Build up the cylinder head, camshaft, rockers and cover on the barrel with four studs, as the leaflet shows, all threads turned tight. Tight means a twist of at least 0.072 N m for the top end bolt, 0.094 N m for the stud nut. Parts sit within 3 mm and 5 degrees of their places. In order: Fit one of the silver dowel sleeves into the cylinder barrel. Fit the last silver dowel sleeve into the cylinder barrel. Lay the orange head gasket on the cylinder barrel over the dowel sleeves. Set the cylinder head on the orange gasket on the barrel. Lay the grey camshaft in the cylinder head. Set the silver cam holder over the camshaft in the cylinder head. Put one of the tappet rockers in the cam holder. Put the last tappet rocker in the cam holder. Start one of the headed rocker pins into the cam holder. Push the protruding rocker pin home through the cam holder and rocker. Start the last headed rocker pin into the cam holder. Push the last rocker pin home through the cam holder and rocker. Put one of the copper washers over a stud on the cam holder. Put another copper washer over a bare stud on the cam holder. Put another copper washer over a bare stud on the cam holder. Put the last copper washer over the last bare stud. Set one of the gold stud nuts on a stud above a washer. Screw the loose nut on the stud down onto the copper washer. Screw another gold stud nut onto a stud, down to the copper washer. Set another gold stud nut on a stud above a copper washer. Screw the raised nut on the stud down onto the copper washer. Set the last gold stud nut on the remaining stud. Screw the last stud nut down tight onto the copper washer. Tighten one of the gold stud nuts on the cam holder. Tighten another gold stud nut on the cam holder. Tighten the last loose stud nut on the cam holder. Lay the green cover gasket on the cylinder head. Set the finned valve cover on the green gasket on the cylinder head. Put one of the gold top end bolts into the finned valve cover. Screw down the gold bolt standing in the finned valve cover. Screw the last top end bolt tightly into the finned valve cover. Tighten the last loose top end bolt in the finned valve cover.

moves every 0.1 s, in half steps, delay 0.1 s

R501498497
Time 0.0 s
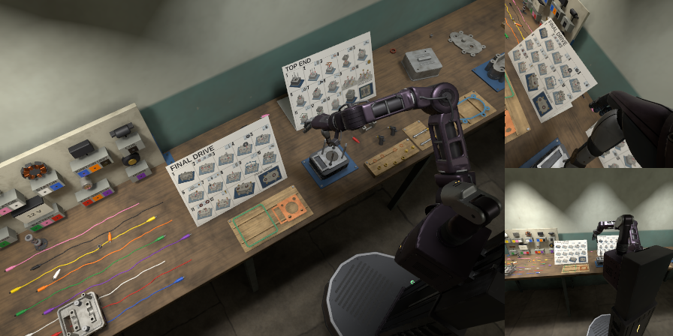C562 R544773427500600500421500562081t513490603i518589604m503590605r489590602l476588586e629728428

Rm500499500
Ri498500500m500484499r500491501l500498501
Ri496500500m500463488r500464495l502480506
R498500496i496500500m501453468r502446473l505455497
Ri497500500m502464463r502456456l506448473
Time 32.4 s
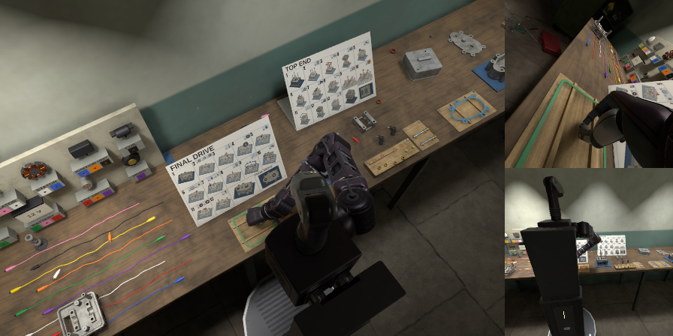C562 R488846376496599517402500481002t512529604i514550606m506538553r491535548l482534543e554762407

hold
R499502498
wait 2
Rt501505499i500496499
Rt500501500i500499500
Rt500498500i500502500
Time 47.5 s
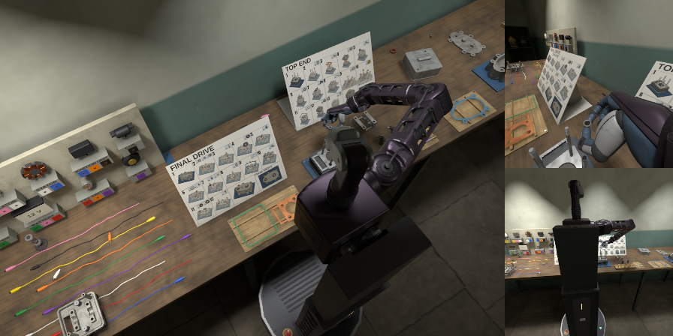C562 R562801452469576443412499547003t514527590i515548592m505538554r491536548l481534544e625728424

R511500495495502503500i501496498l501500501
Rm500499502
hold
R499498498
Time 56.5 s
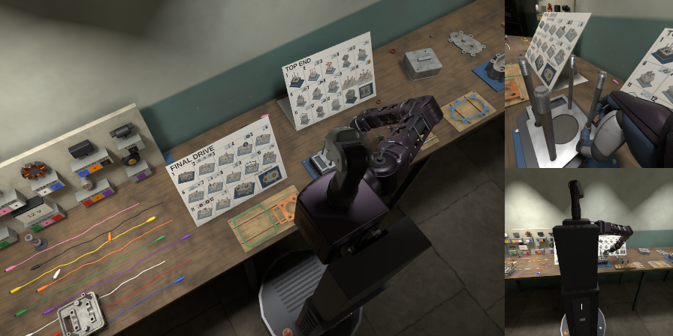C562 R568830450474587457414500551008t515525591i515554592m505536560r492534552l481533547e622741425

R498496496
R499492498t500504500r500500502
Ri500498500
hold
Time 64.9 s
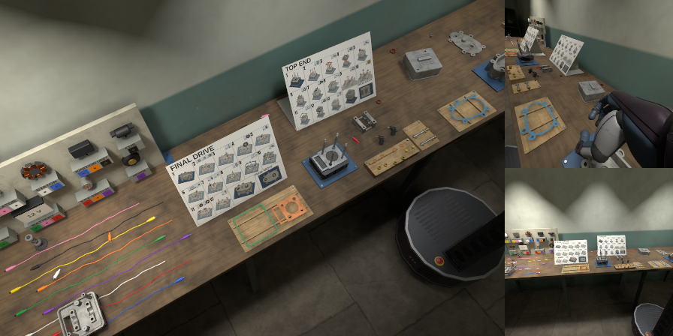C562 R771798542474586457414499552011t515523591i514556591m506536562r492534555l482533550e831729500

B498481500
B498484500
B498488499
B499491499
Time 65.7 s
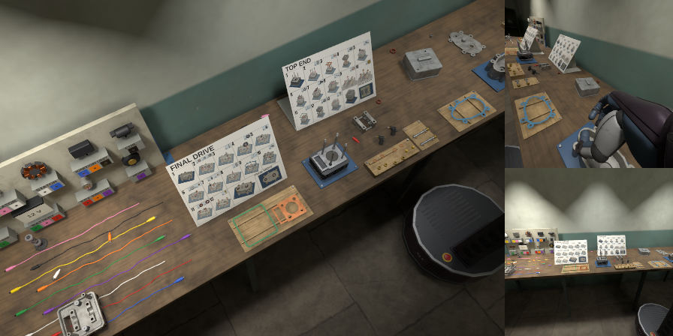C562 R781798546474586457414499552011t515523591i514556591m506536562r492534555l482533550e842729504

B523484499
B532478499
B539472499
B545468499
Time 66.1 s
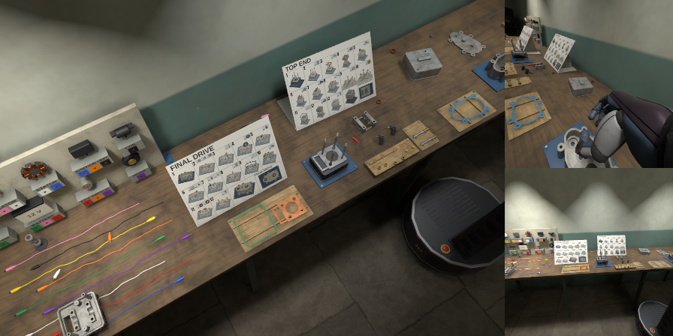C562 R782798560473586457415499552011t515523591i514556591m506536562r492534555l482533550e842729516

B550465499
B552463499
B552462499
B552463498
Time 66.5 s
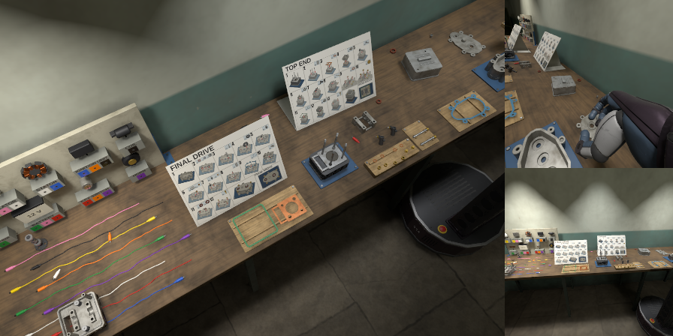C562 R785798587473586457415500552011t515523591i514556591m506536562r492534555l482533550e845729541

B550465498
B546468499
B540471499
B534476499
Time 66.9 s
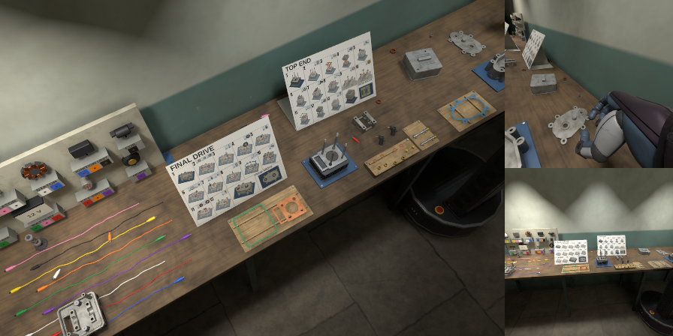C562 R788798614473586457415500552011t515523591i514556591m506536562r492534555l482533550e848729568

B526481499
B518487500
B509494500
hold
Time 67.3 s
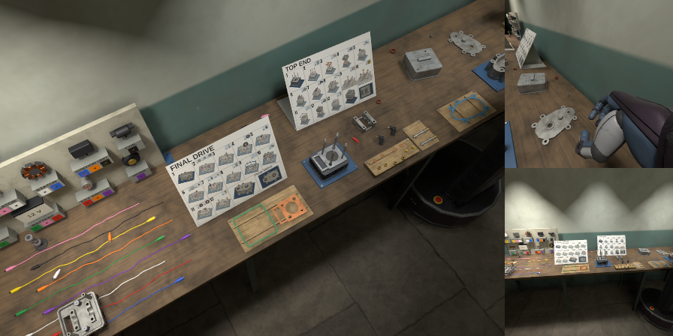C562 R790798627473586457415500553011t515523591i514556591m506536562r492534555l482533550e850729582

hold
hold
hold
hold
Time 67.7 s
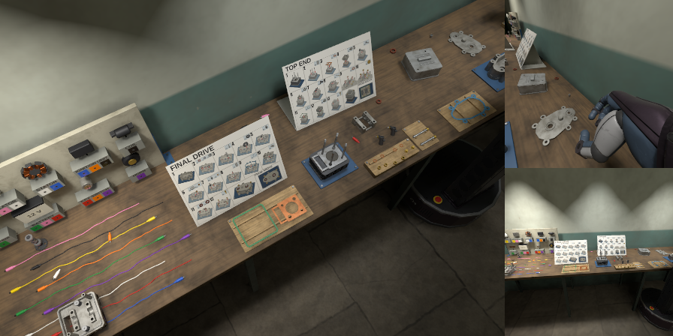C562 R790798625473586458415499553011t515523591i514556591m506536562r492534555l482533550e850729583

hold
hold
hold
hold
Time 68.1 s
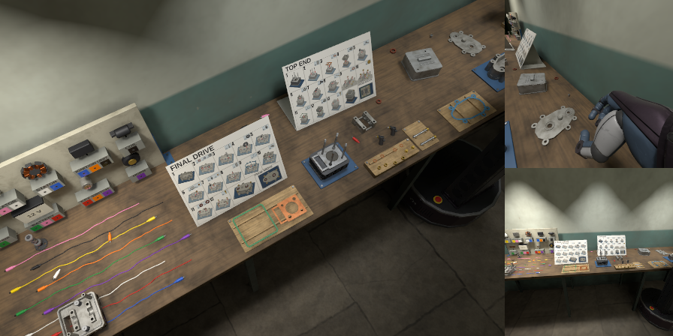C562 R790798626473586457415499553011t515523591i514556591m506536562r492534555l482533550e850729583

R461522495500514500500
R426544491500528500500
R411552489500534500500t500499500
R410552490500536500500
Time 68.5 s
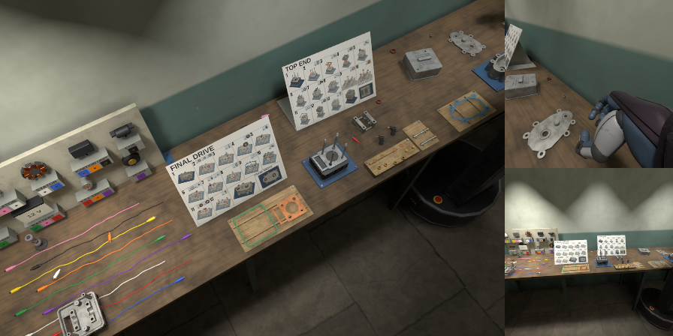C562 R780804625468586461423500563011t515523591i514556591m506536562r492534555l482533550e848730585

R410552490500534500500
R411550489500534500500
R411550489502534499500e423510555
R411550489502534499500e419524548
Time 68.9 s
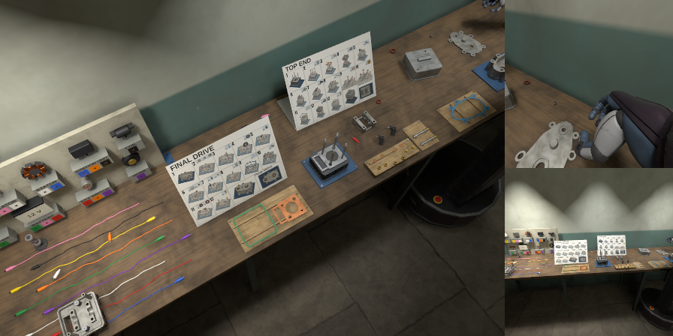C562 R760815624459586470441500581012t515522591i514556591m506536562r492534555l482533550e838733595

R412554486502534499500e422548536
R410552487502534499500e429562523
R413550488500534500500e431576510
R413552488500536500500e425580502
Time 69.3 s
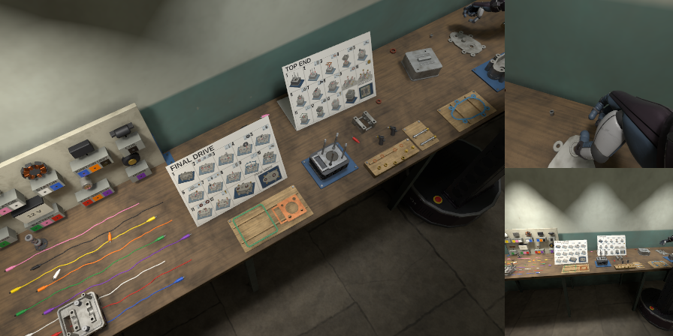C562 R741827622453587482463500593012t515522591i514556591m506536562r492534555l482533550e820741603

R412552491502534499500
R411550489502534499500
R411550489500534500500
R417546491500532500500
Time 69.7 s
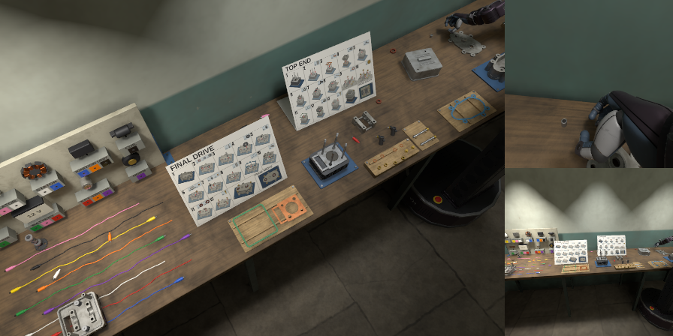C562 R722838621451587494488500599012t515522591i514556591m506536562r492534555l482533550e802757603

R449528492503520501500
R482508496503508501500
hold
R502498499500500500500
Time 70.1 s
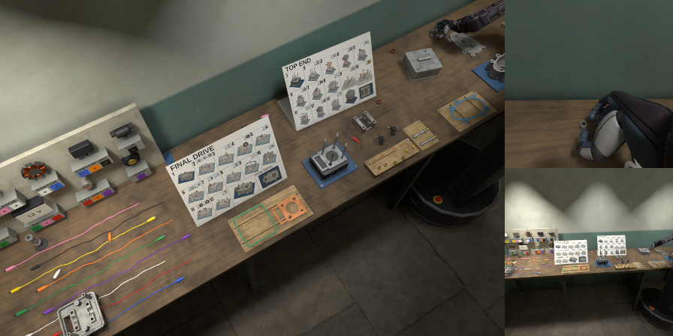C562 R713844620450587500501500600012t515522591i514556591m506536562r492534555l482533550e789766599

hold
R498502501
R492518511
R489534522
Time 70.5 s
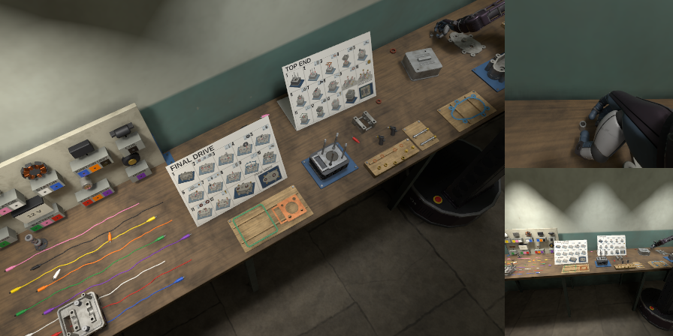C562 R713844620450587500500500600012t515522591i514556591m506536562r492534555l482533550e789766599

R488532515
R488524504
R492512497
R496504497
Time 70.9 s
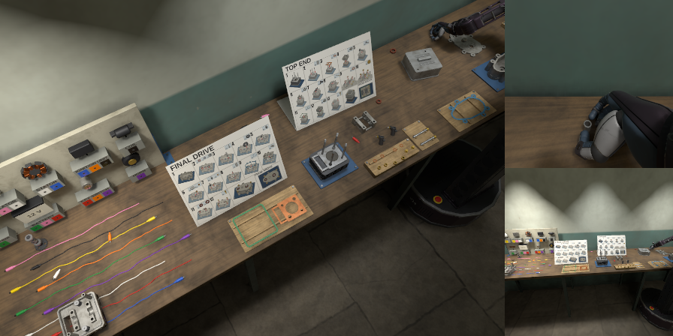C562 R710851623450587500500500600012t515522591i514556591m506536562r492534555l482533550e784770596

hold
hold
Rt500505500i501495500
hold
hold
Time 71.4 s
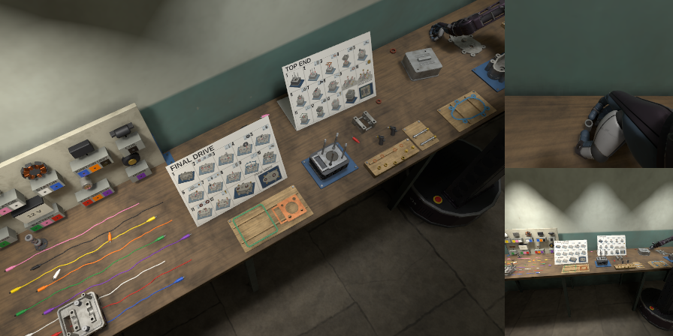C562 R710851623450587500500500600009t515524591i515554591m506536562r492534555l482533550e784771596

Ri500495500
Rt500501500i500495500
Rt500502500
Rt500499499i500499499
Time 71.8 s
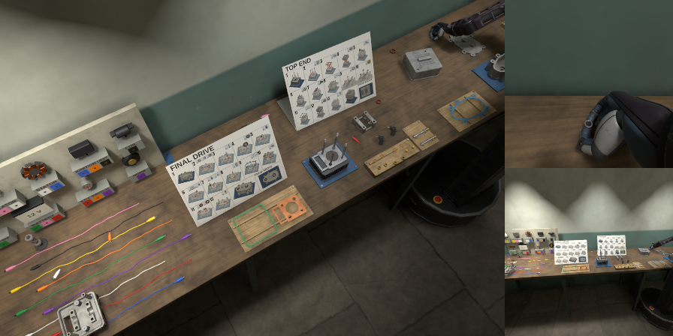C562 R710851623450587500500500600004t515527591i515549592m506536562r492534555l482533550e784771596

Rt500502498i500498498m500500499r500500499l500500499
Rt500505497i501495497m500500497r500500497l500500498
Rl501500498
Rt501506498i501494498m500500497l501500498
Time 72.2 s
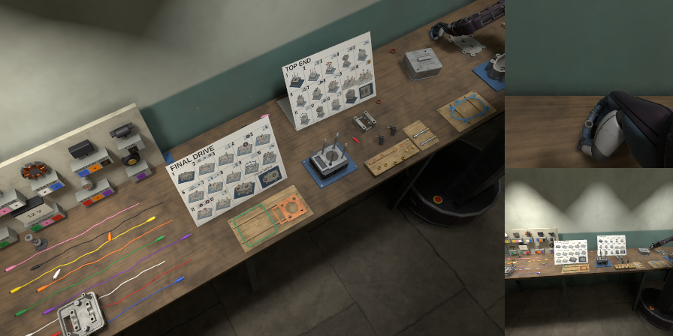C562 R710851623450587500500500600003t515527590i515548591m506536560r492534554l482533549e784771596

Rm500500497r499500498l501501498
Rt501507497i501494497r499500498l500500498
Rt501507497i501493497m500500497r500500498l500500498
Rr500500498l500500498
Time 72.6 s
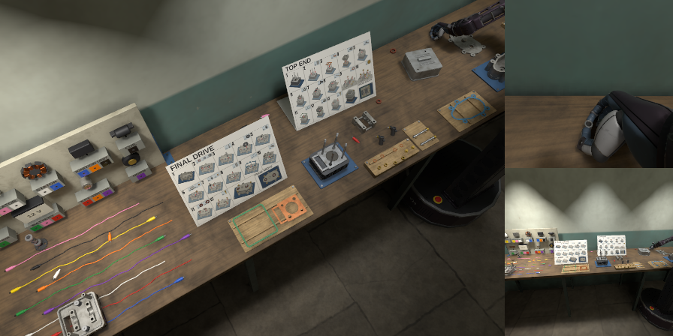C562 R710851623450587500500500600003t515527590i515548591m506536557r491534551l482533546e784771596

R499494498
R503468501m500500498r500500498l500501498
R507440505500504500500e522458529
R524424521502514499500
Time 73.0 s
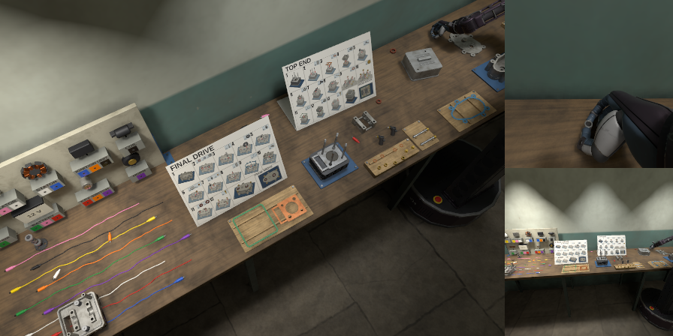C562 R711846624450587500501500600003t515527590i515548592m506536554r492534549l482534544e785769597

R541422535502524499500m500501499r500501499l500501499
R550420544502528499500
R553420547502530499500e542452521
R552420545502530499500e539450518
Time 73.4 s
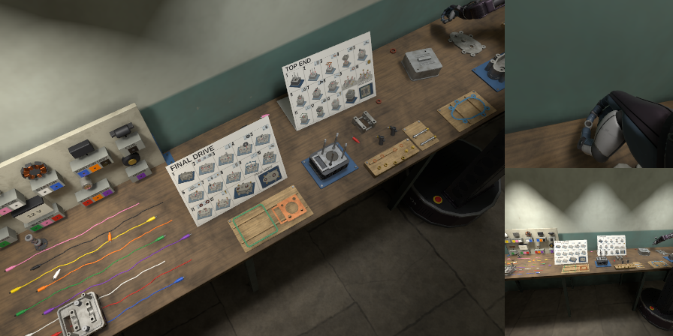C562 R720829632451587510518499598003t515527590i515548592m506537553r492535548l482535543e794759603

R546426542504528498500r500501499e534456514
R529454526502518499500
hold
hold
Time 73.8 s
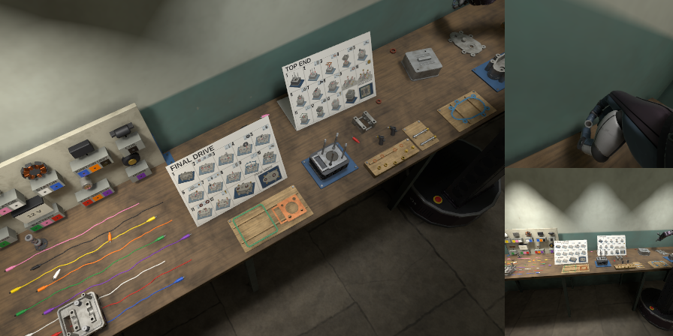C562 R728817640454587519534498594003t515527590i515548592m506537553r492535547l482535543e800750606

hold
hold
R499498498
B495503500
B487509500
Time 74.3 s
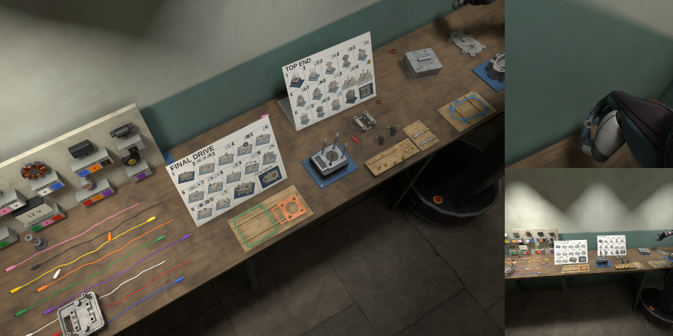C562 R728817640454587519534498594003t515527590i515548592m506537553r492536547l482535543e800750606

B477515500
B468521500
B460526501
B455530501
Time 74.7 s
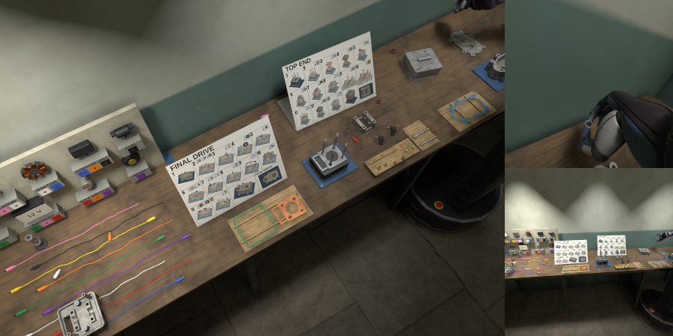C562 R727817629454587519534498594003t515527590i515548592m506537553r492536547l482535543e800750595

R499500498 B451533501
B448535500
B446536500
B446536501
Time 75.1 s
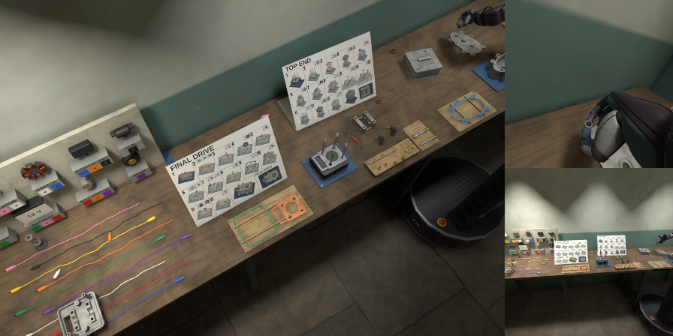C562 R725817603454587519534498594003t515527590i515548592m506537553r492536547l482535543e797750569

B448535501
B452532500
B456529500
Rt501507498i502493495r499501500 B463524501
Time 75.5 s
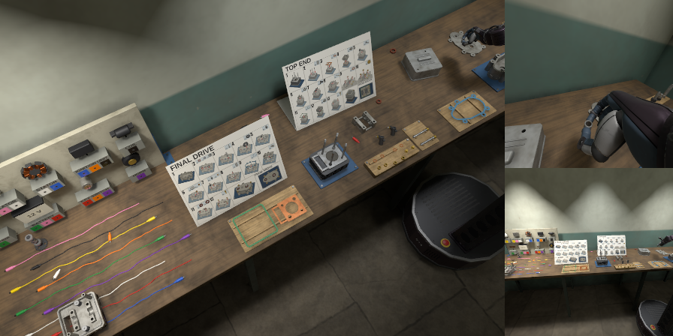C562 R723817575454587519534497594003t515527590i515548592m506537553r492536547l482535543e795750542

B471519501
B480513500
B489508500
hold
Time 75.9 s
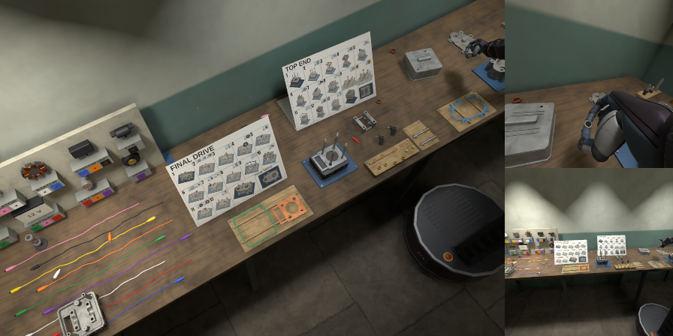C562 R722817559454587519534497594003t515527591i517547591m506537553r491536547l482535543e794750526

B500504500
B499508500
B497514500
B495520500
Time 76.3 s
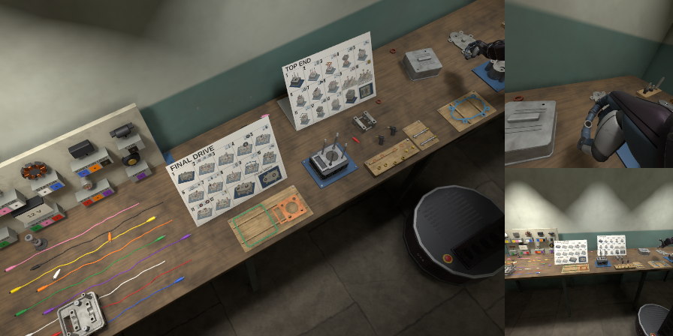C562 R721818558454587519534498594003t515527591i517547591m506537553r491536547l482535543e793750524

B493525500
B493529500
B492533500
B491537500
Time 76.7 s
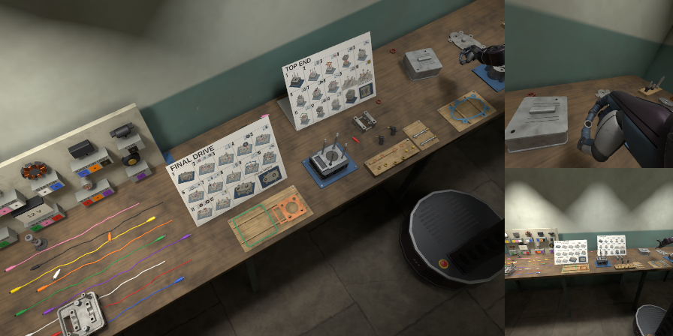C562 R712817550454587519534497594003t515527591i517547591m506537553r491536547l482535543e785750517

B490542501
B490545501
B489549500
B488553500
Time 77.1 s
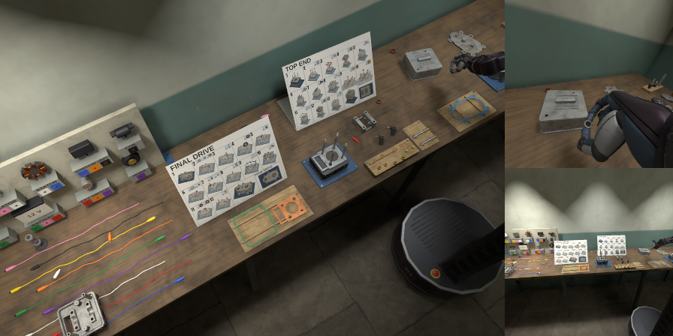C562 R699817537454587519534498594003t515527591i517547591m506537553r491536547l482535543e771750504

B487556500
B486559501
B485562501
Rt502507497i500493497 B485564501
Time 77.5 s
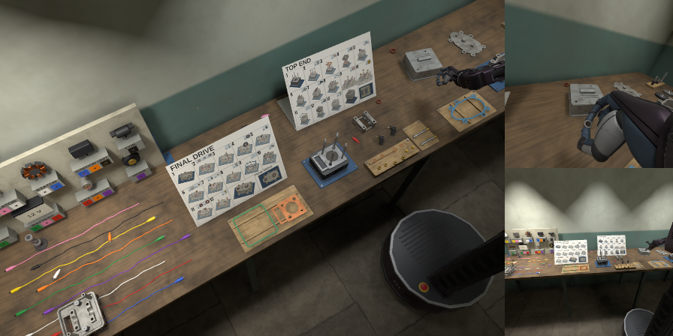C562 R680817520454587519534498594003t515527591i517547591m506537553r491536547l482535543e753750487

B485565500
B484568500
B484570500
B484570501
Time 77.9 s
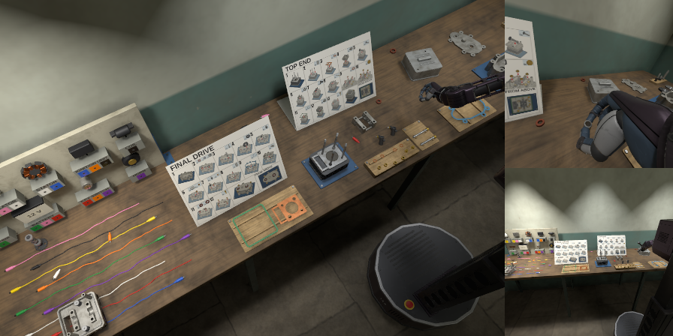C562 R658817500454587519534498594003t516527591i516547592m506537553r491536547l482535543e730750466

B483571501
B483571501
B484571500
B484572500
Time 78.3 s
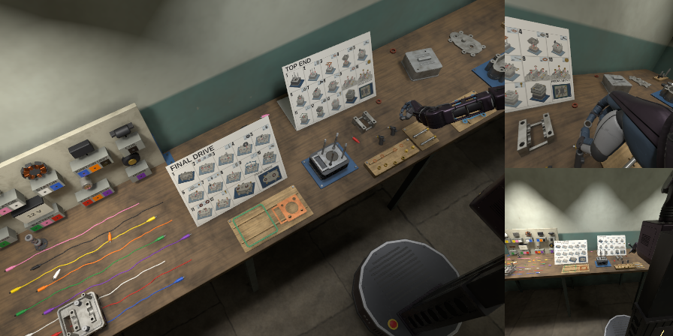C562 R634817477454587519533498594003t516527591i515547592m506537553r491536547l482535543e707750445

B483570501
B483570501
B484568500
B485567500
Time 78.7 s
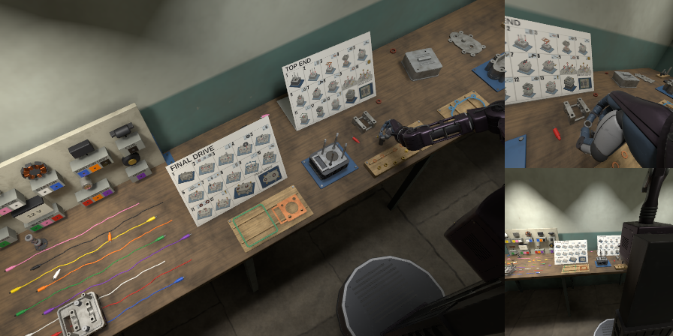C562 R610817455454587518533498594003t516527591i515547592m506537553r491536547l482535543e683750422

B485565501
B486562501
B486560500
B486557500
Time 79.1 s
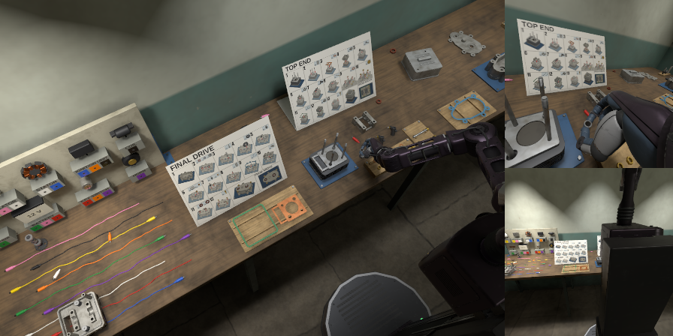C562 R589817435454587518533498594003t516527591i515547592m506537553r491536547l482535543e662750402

B487553501
B489550501
B490546500
B490542500
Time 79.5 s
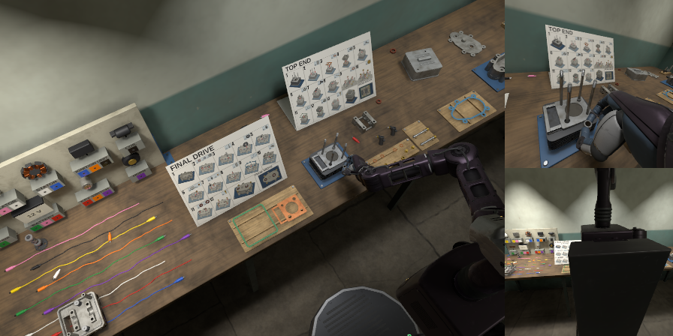C562 R571817418454587518533497594003t516527591i515547592m506537553r491536547l482535543e644750386

B491537500
B492534500
B493529500
B494524500
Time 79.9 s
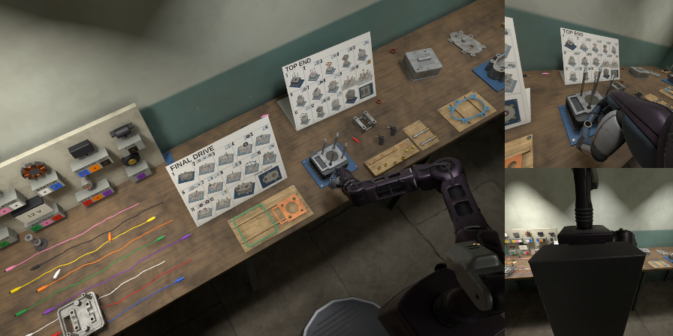C562 R558817406454587518533497594003t516527591i515547592m506537553r491536547l482535543e631750373

B496520500
B497515500
B498510501
B499505501
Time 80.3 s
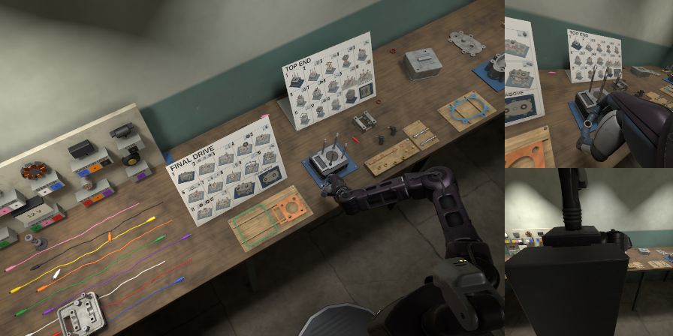C562 R551817399454587518533497594003t516527591i515547592m506537553r491536547l482535543e624750367

hold
Rt499507497i501493496
hold
hold
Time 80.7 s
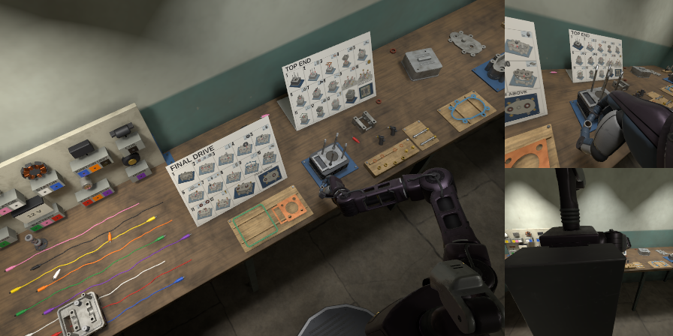C562 R550817399454587518533498594003t516527591i515547592m506537553r491536547l482535543e623750366

hold
R507470519502508499500
R520442544502516499500
R527442558502520499500
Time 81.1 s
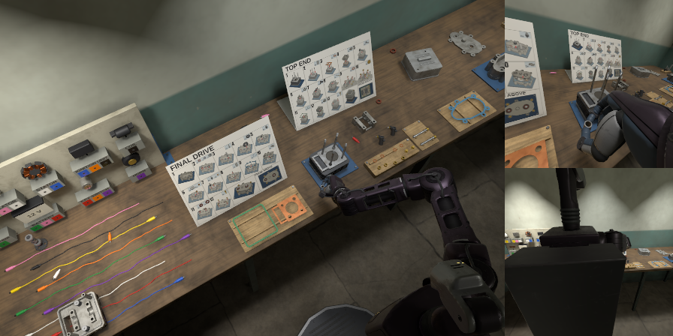C562 R551815401455587520535497594003t515527591i515547592m506537553r491536547l482535543e623749367

R530456568502524499500e504472507
R530468572502526499500e498478505
R531474574502526499500e493486504
R532476576504526498500e488488504
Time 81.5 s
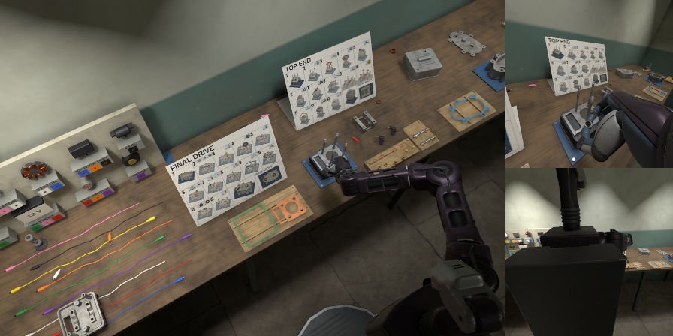C562 R558805415459587528550496586003t515527591i515547592m506537553r491536547l482535543e625744368

R528478569504524498500
R519484542502516499500
R506492512
hold
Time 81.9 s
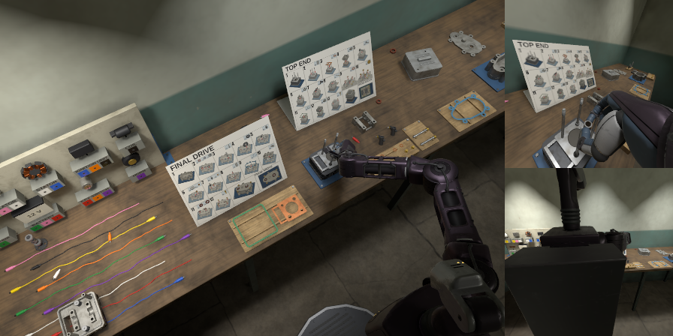C562 R564801430465587535564495577003t515527591i515547592m506537553r491536547l482535543e622742369

hold
hold
hold
R498504501502502499500
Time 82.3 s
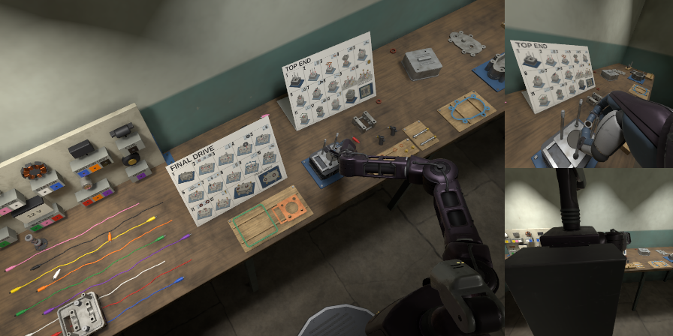C562 R564801430465587535564495577003t515527591i515547592m506537553r491536547l482535543e622742369

R498508505
R497510508501500497500
R497508508501500497500
R497504504
